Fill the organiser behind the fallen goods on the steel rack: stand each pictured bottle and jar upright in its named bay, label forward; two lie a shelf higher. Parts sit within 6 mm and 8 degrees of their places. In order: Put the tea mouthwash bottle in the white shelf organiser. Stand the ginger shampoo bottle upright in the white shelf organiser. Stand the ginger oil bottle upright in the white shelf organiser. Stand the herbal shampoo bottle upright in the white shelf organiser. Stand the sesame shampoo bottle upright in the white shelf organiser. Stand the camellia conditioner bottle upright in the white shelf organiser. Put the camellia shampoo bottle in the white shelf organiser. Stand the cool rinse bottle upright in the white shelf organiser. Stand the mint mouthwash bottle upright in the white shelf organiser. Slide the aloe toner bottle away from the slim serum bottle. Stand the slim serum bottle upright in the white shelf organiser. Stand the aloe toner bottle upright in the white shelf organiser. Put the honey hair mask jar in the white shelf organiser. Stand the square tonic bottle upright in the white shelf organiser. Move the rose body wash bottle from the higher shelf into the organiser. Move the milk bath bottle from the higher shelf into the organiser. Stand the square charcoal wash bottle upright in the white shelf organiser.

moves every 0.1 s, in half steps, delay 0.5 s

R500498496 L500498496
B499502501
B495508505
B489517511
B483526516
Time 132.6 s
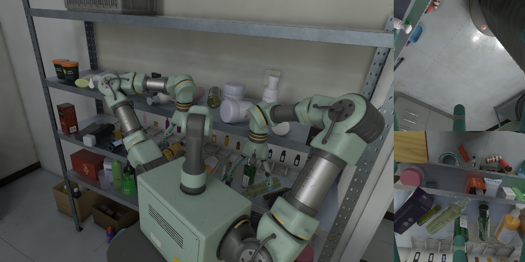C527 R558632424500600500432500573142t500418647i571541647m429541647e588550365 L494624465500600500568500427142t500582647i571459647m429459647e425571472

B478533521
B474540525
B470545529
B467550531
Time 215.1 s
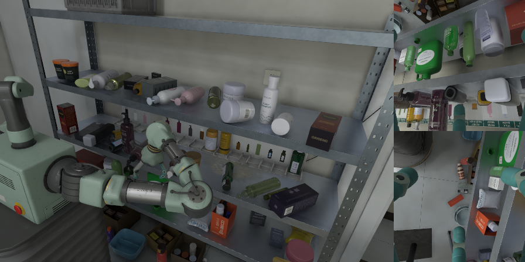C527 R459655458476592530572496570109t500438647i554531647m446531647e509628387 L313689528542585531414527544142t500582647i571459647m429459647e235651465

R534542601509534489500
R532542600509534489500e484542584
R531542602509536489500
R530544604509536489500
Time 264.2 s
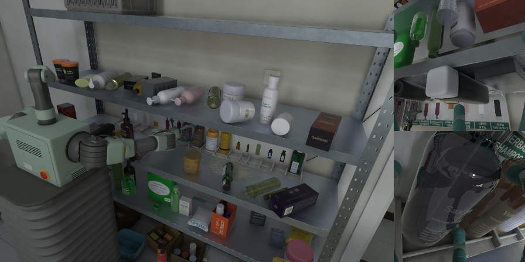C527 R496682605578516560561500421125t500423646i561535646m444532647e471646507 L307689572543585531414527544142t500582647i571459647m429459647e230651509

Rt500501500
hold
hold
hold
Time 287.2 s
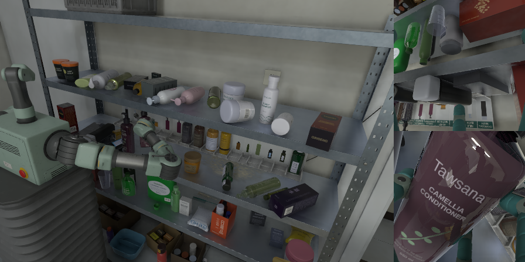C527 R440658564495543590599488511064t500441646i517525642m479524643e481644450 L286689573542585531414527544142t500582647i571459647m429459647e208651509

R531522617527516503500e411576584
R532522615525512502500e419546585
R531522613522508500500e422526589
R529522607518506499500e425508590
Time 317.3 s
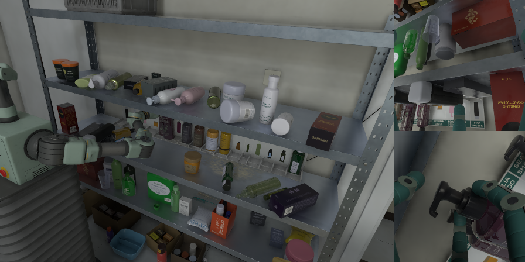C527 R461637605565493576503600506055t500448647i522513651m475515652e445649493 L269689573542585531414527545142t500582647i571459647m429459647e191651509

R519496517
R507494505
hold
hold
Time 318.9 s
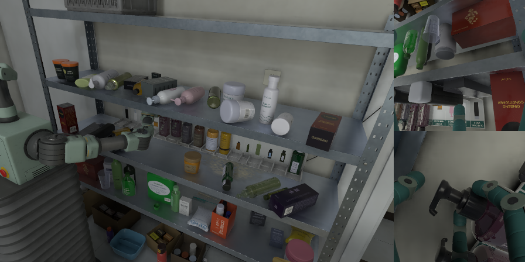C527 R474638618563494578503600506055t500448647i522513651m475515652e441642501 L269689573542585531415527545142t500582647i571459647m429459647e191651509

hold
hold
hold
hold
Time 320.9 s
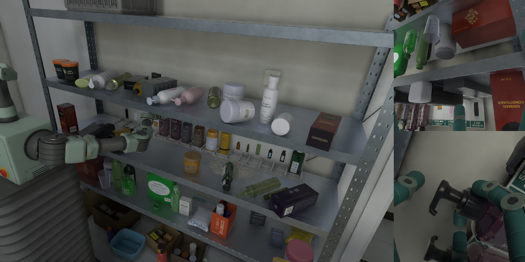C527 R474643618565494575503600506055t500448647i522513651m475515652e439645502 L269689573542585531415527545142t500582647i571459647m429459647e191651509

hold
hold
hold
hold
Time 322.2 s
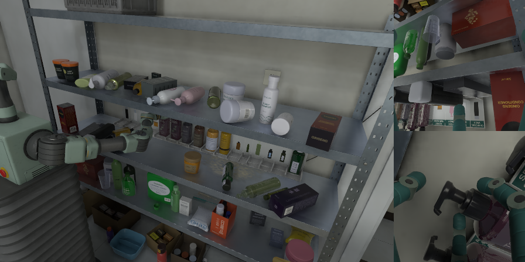C527 R474643618565493575503600507067t500449647i530517651m465520652e439646502 L269689572543585531415527545142t500582647i571459647m429459647e191651509

R500498494i500500499m501500498
Rm500500499
hold
hold
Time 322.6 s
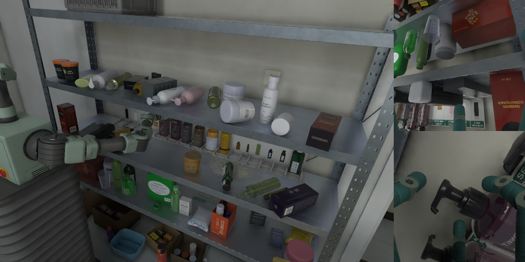C527 R474644618565493575503600506076t500450647i533519648m457525649e438646502 L269689572543585531415527545142t500582647i571459647m429459647e191651509

hold
hold
R502498496
hold
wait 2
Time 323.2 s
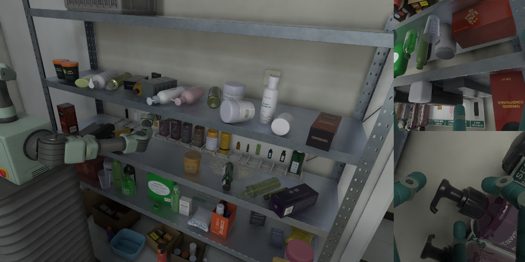C527 R474644617565493575503600506075t500450647i533519647m458525647e438646502 L269689572543585531415527545142t500582647i571459647m429459647e191651509

R495494491
R486492481498500499500
R467490465494498500500
R447492450487496499500
R423502440479492498500
R407516437470488498500
R395530439462484497500
R392536442456480497500
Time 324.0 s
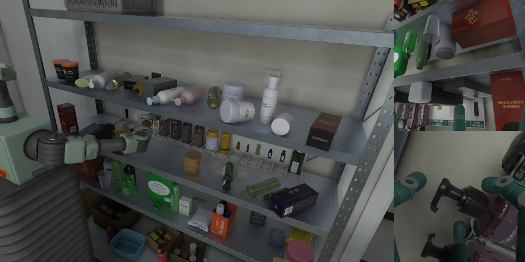C527 R473644617565493576503600506075t500450647i533519647m458525647e439647501 L269689572543585531415527545142t500582647i571459647m429459647e191651509

R393540440452478495500e515486485
R394538438450474496500e513478490
R396536433450472496500e515470489
R398532427450468496500e511468494
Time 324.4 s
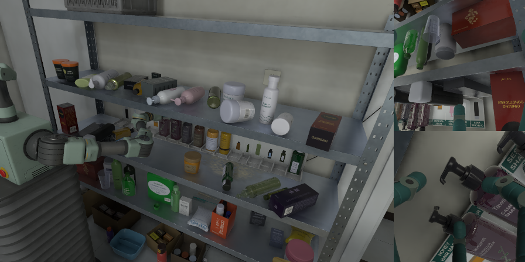C527 R460645608562502579504600495075t500450647i533519647m458525647e445648494 L269689572543585531415527545142t500582647i571459647m429459647e191651509

R401530422448466495500
R404528419448462495500
R409524412448458495500
R413522407450456496500
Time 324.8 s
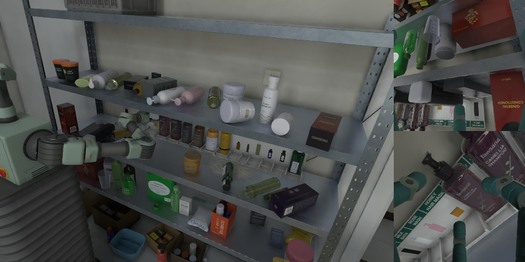C527 R441653597551523583509594468075t500450647i533519647m458525647e448647490 L269689572543585531415527545142t500582647i571459647m429459647e191651509

R420518401451454497500
R424514397451452497500
R430512393451448497500
R436512389452446500500
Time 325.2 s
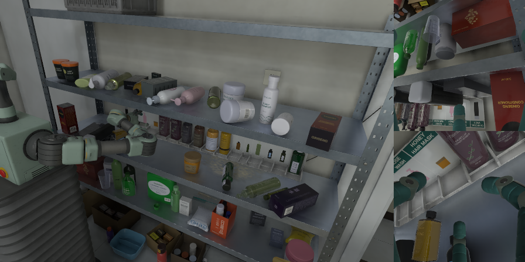C527 R420660582533551579523577441075t500450647i533519647m458525647e451639487 L269689572543585531415527545142t500582647i571459647m429459647e191651509

R444510385454442500500
R449510383457440504500
R457508380459438505500
R462508378460438507500
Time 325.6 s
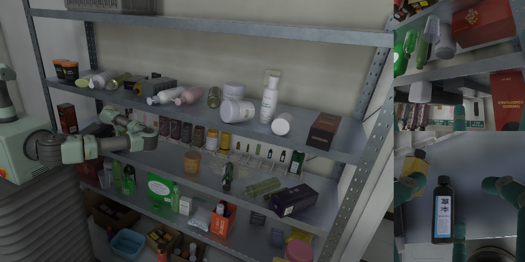C527 R406664567516570570541559431075t500450647i533519647m458525647e454632485 L269689572543585531415527545142t500582647i571459647m429459647e191651509

R467508376462436508500
R471508377464436509500
R476508382468438510500
R478508391472444510500
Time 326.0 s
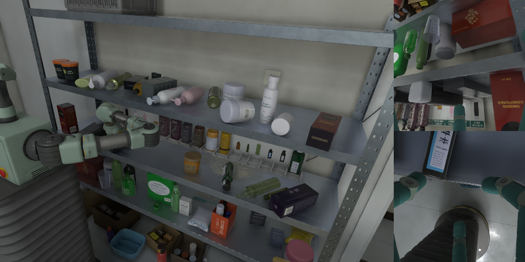C527 R395667546496587549565540436075t500450647i533519647m458525647e456625480 L269689572543585531415527545142t500582647i571459647m429459647e191651509

R485506418481458509500
R490504446486474507500
R496500472492488503500
hold
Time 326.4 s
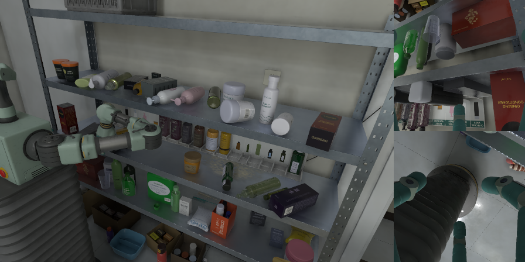C527 R388669524478595522586530458075t500450647i533519647m458525647e459624473 L269689572543585531415527545142t500582647i571459647m429459647e191651509

R500498496
hold
hold
hold
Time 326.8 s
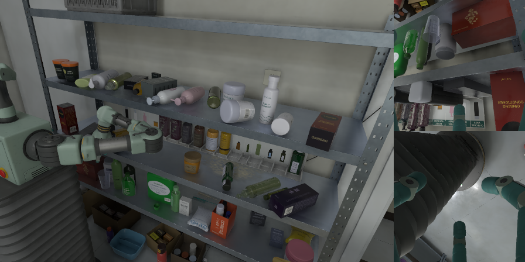C527 R385671508470595502593530479075t500450647i533519647m458525647e461625469 L269689572543585531415527545142t500582647i571459647m429459647e191651509

hold
R501500498
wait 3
B501500500
B508499500
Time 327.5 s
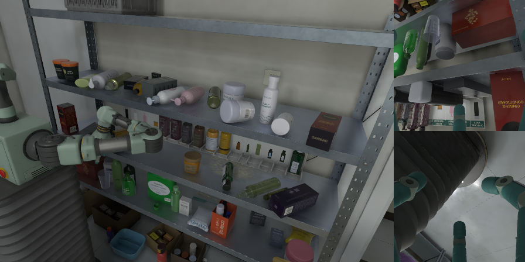C527 R384671506469595500593530480075t500450647i533519647m458525647e461625469 L269689572543585531415527545142t500582647i571459647m429459647e191651509

B521497500
B532495501
B537494501
B533495500
B522496500
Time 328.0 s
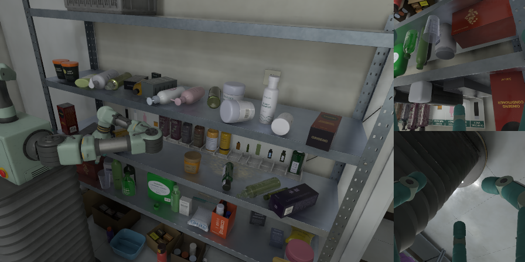C527 R384671506469595500593530480075t500450647i533519647m458525647e462626470 L269689572543585531415527545142t500582647i571459647m429459647e192651510

hold
hold
hold
R497496497
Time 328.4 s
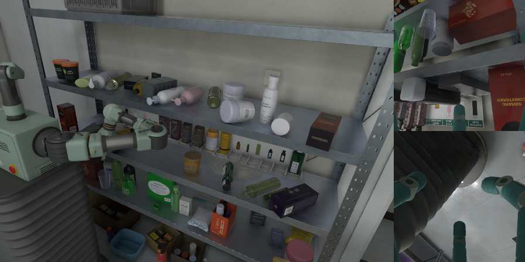C527 R391671516469595500593530480075t500450647i533519647m458525647e468626479 L275689582543585531414527544142t500582647i571459647m429459647e198651519

hold
hold
hold
hold
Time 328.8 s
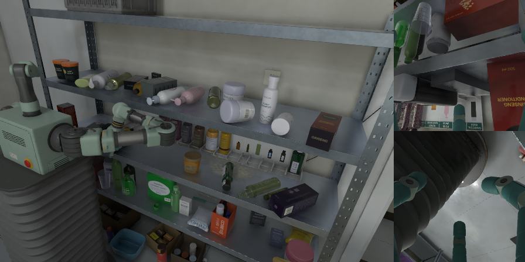C527 R395671520469595500593530481075t500450647i533519647m458525647e471625483 L279689586542585531414526544142t500582647i571459647m429459647e201652521

hold
hold
hold
hold
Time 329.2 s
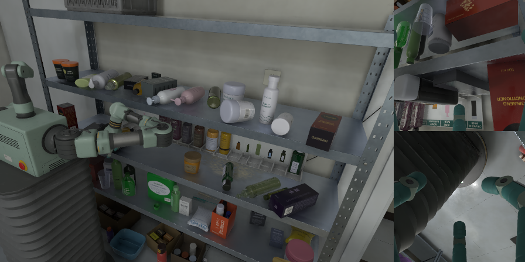C527 R394671521469595500593530480075t500450647i533519647m458525647e471626483 L279689586542585531414527544142t500582647i571459647m429459647e201651524

R497506507499502502500t500497500i513508500m496502500 L502498501
R492512514499506502500t500494500i516509500m493504500
R479526530500512504500
R467540547501518509500i507504499
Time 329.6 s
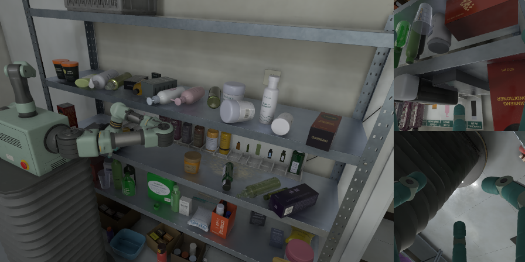C527 R394671521469595500593530481075t500450647i533519647m458525647e471625483 L279689586543585531414527544142t500582647i571459647m429459647e201651523

R460550564500524511500
R460554574500528511500
R465552583500528511500
R472548588502526512500
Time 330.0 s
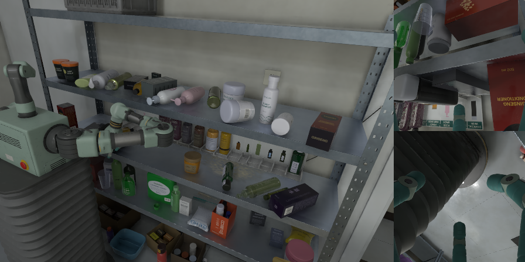C527 R394672522469595500593531479086t500447647i542524647m455526647e471626485 L279689587542585531414527544142t500582647i571459647m429459647e201651523

R485538593501524509500
R499526597501522507500
R515512599501520503500
R524502599502516496500
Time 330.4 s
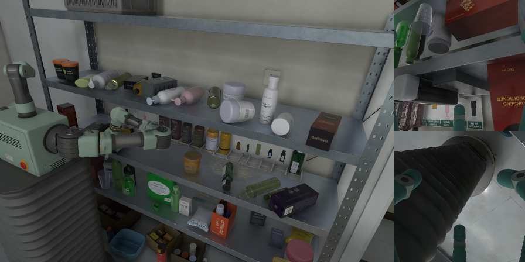C527 R387681533464593504588535467096t500444647i548528647m451528647e467635493 L279689586542585531414527544142t500582647i571459647m429459647e201651523

R532494594501512492500
R533490583501510487500
R529490560500506489500
R520492536499504491500
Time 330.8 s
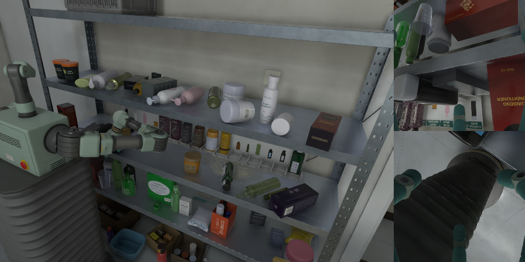C527 R384689553459591510578540453096t500444647i549528647m451528647e460644502 L279689586542585531414527544142t500582647i571459647m429459647e201651523

R511494515
R505496504
hold
hold
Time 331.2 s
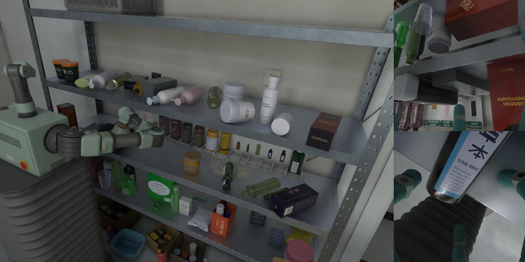C527 R389688568464592512576537447096t500444647i549528647m451528647e457642508 L279689587542585531414527544142t500582647i571459647m429459647e201651523

R505498504502500496500
R507500514503500493500
R511508531502500486500
R512520540501498481500
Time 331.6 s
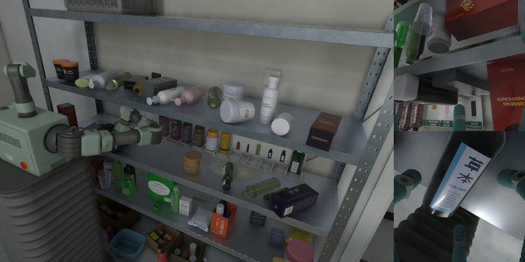C527 R391688573467594512577534446096t500444647i549528647m451528647e455640511 L279689586542585531414527544142t500582647i571459647m429459647e201651523

R507530540500498480500
R500536530499498482500
R498530516498500488500
R498518506
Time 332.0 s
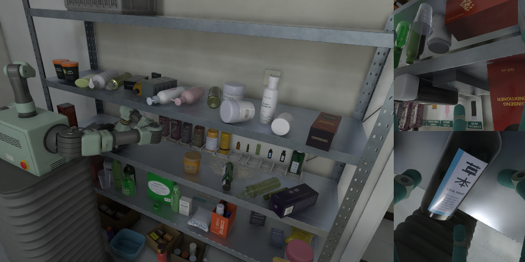C527 R393689576471595513578531446096t500444647i549528647m451528647e453639513 L279689586542585531414527544142t500582647i571459647m429459647e201651523

R499508497
R500502496500500500500
hold
hold
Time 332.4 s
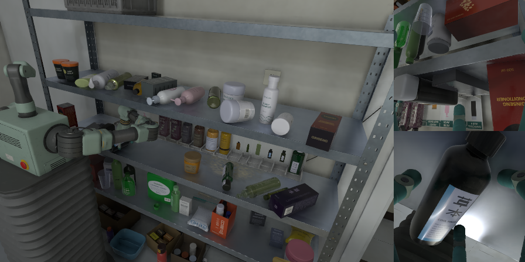C527 R393694582481597512582523447096t500444647i549528647m451528647e449639518 L279689587542585531414527544142t500582647i571459647m429459647e201651523

hold
Rt500509500i493496500m506496500
Rt500513500i489494500m509494500
Ri489494500m509494500
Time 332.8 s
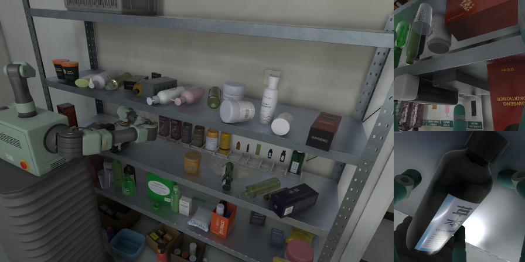C527 R393696582482598512582521446096t500444647i549528647m451528647e447641520 L279689586542585531414527544142t500582647i571459647m429459647e201651523

Rt500511500i490494500m510494500
Rt500499500i490494500m511494500
Ri501500500m511494500
Rm511493499
Rt500516497i486491496m511493496
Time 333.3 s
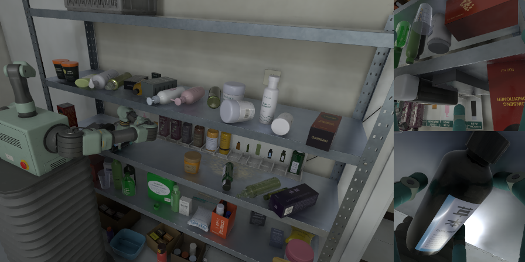C527 R393696582482598512582521446080t500454647i541524647m457524647e447641520 L279689586542585531414527544142t500582647i571459647m429459647e201651523

Rt500531492i469482488m523485489
Rt500539486i460477480m532478481
Rt500537486i471477483m528477482
Rt500541484i481475487m523475485
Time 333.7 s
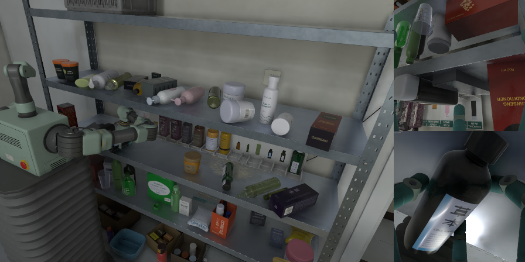C527 R393696582482598512582521446070t500453647i537522647m467520648e447641520 L279689586542585531414527544142t500582647i571459647m429459647e201651523

Rt500538486i490476491m516476488
Ri490475491m514475488
Rt500538485i490475490m513474488
Ri490474490m512474489
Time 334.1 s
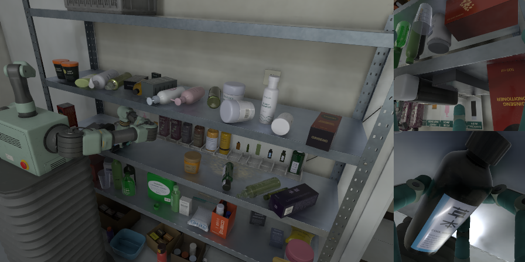C527 R393696583482598511582521446046t500457646i516519642m482518643e447641520 L279689587542585531414527544142t500582647i571459647m429459647e201651523

Ri479480485m522480484
hold
R502492496
Rt500538486i484479487m517479486
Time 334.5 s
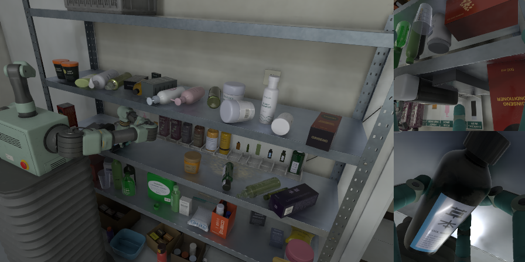C527 R393696582482598512582521446044t500457647i516517642m484517642e447641520 L279689586542585531414527544142t500582647i571459647m429459647e201651523

hold
hold
R501492498
R502488496
R501484492502500501500
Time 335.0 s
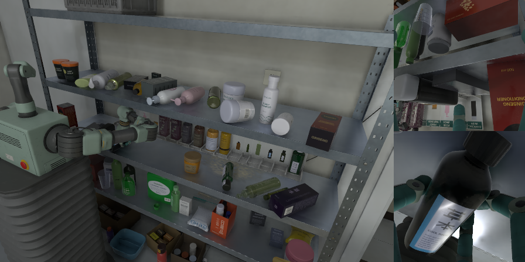C527 R393696582482598512582521446040t500457646i510518640m489518640e447641520 L279689586542585531414527544142t500582647i571459647m429459647e201651523

R504482484
R507482479503500503500
R509482478503498503500
R507484479503498503500
R504488484
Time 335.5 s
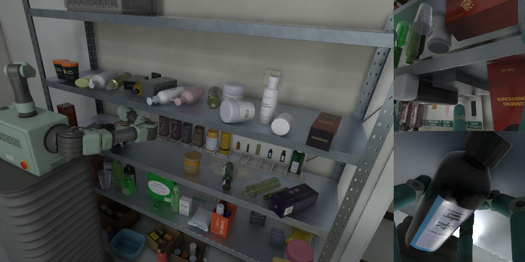C527 R393695582482598512582521446040t500457646i510517640m489518640e447640520 L279689587542585531414527544142t500582647i571459647m429459647e201651523

R502490490501500503500
hold
hold
hold
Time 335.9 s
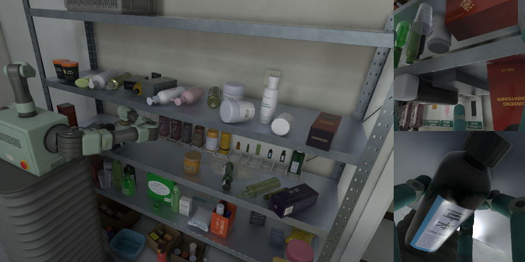C527 R394693579481597513582523447040t500457646i510517640m489518640e450639517 L279689586542585531414527544142t500582647i571459647m429459647e201651523

hold
hold
R502498496
hold
hold
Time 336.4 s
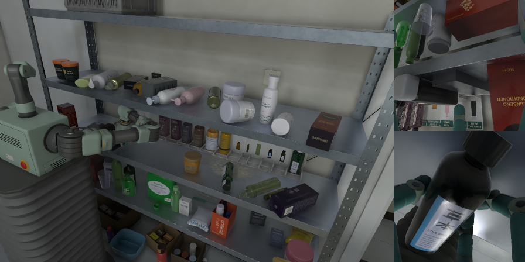C527 R394692578480597514582524447040t500457646i510517640m489518640e451639516 L279689586542585531414527544142t500582647i571459647m429459647e201651523

hold
R504494486
R509494469501498503500
R515496439502498505500
R524496410504496506500
R530496387504496506500
R536494376503494503500
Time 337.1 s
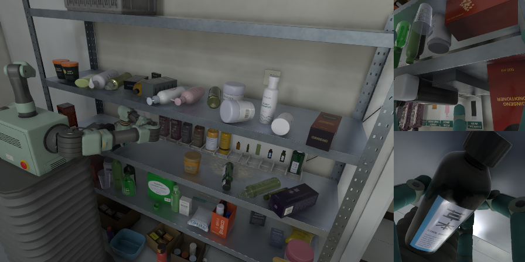C527 R394692578480597514582524447040t500457646i510517640m489518640e451639516 L279689586542585531414527544142t500582647i571459647m429459647e201651523

R540488374502494501500
R545478378501494498500
R550462386500496496500
R555448393499496493500
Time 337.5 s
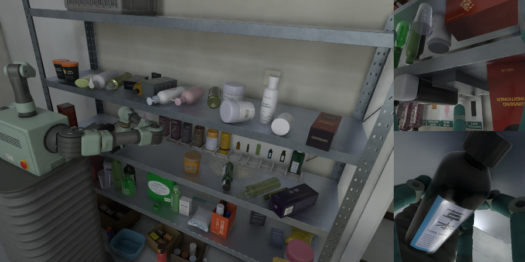C527 R397692570478596515582526449040t500457646i510517640m489518640e457640508 L279689587543585531414527544142t500582647i571459647m429459647e201651523

R560432404498496490500
R561420411496496490500
R562410420496496490500
R560406423496496490500i485480488
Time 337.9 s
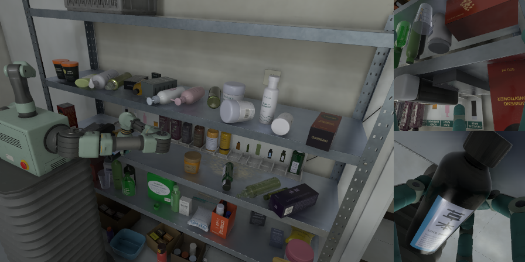C527 R403691548477596516583528452040t500457646i510517640m489518640e468640490 L279689586542585531414527544142t500582647i571459647m429459647e201651523

R557402426498494490500
R552400427498494490500
R544404425499494491500
R536414428500496494500
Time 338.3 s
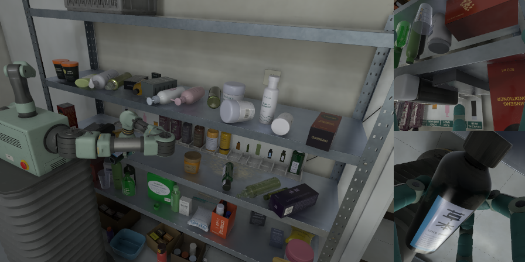C527 R414681530482597515586523454040t500457646i510517640m489518640e474630472 L279689586542585531414527544142t500582647i571459647m429459647e201651523

R526434444500496496500
R516454461
R508474482501498498500
hold
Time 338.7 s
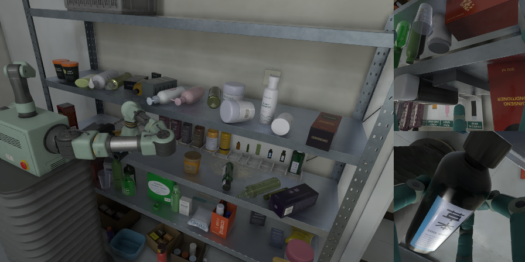C527 R424664517487598514588517457039t500457646i510517640m489518641e476620455 L279689586542585531414527544142t500582647i571459647m429459647e201651523

hold
hold
hold
hold
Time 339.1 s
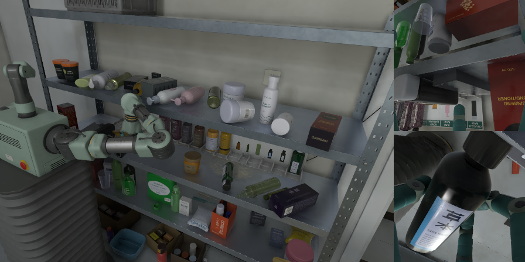C527 R430652506491599514590514459039t500457646i509517640m489518640e474615444 L279689586542585531414527544142t500582647i571459647m429459647e201651523

hold
hold
hold
hold
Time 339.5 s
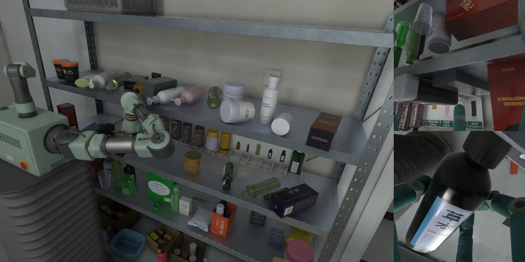C527 R430651506491599515590514459039t500457646i509517640m489518640e474615443 L279689586542585531414527544142t500582647i571459647m429459647e201651523

B500498500
B500493500
B500485500
R504498495 B500476500
Ri487480489m515478487 B500468499
B500461499
B500454499
